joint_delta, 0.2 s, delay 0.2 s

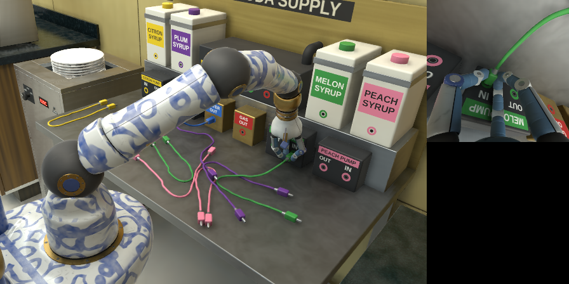R joints 35 55 43 74 -39 50 -78, 681 -100 53, 26 3 -97, -1 100 3, 8, tips 0 -26 146, 7 1 148, -3 2 147. Torso joints 476. Base. Camera -226 -591 648, 66 57 -49, 67 -74 4

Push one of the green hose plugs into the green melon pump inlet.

R473532497433502532487524t500528485i463481465m533480465 B499500500
